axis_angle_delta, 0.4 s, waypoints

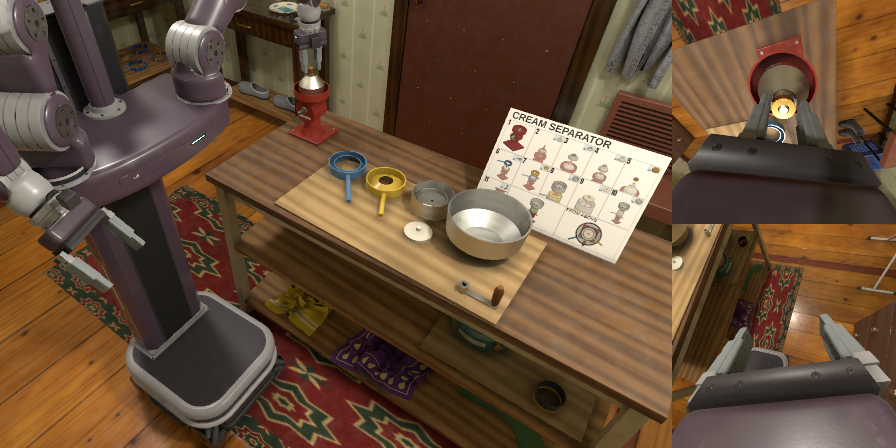R 268 -252 310, 64 24 -73, 35 -94 0, 94. L -7 694 257, 0 2 -100, 46 89 2, 38. Base. Camera 901 -514 933, -41 61 -68, 83 56 1

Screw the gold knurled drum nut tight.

right position: 0.0 0.0 0.0
left position: 0.0 0.0 0.0; rotation: 0.00 -0.01 1.00 52.3
base: 0.0 0.0 0.0
